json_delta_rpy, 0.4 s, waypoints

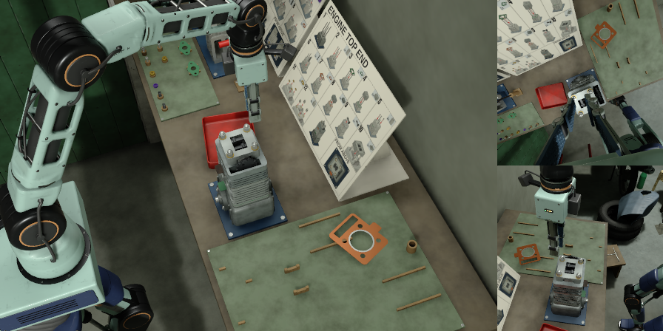R 511 145 326, 0 0 -100, -13 -99 0, 24. Base. Camera 258 -830 1469, 14 58 -80, 95 -31 -7

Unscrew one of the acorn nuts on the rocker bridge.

{"arm": {"position": {"x": -31.5, "y": 12.3, "z": -19.9}, "rotation": {"roll": 0.0, "pitch": 0.0, "yaw": -47.5}}}
